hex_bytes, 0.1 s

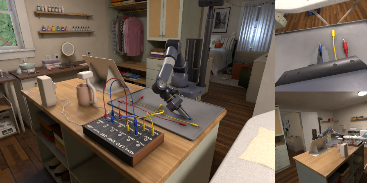R 268 448 825, 66 66 -37, -49 0 -87, 11. Base. Camera 470, 0 34 94, 100 1 0

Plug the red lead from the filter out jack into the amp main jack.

800800800800800800FFF800800800
